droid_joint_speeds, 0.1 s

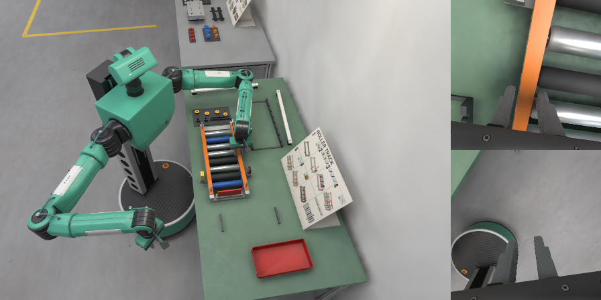R joints 95 80 -83 109 -85 101 -149, 489 -479 192, 0 0 -100, -2 -100 0, 22. L joints 80 43 -85 111 83 -91 15, 536 177 62, -1 1 -100, -79 -61 0, 29. Torso joints 600. Base. Camera 908 -717 1350, -28 54 -80, 87 49 3

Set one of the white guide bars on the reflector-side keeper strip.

[0.00, 0.00, 0.00, 0.00, 0.00, 0.00, 0.00, 0.80, 0.01, 0.01, 0.01, 0.02, 0.02, -0.02, 0.01, 0.69, 0.000, 0.000, 0.000, 0.00]
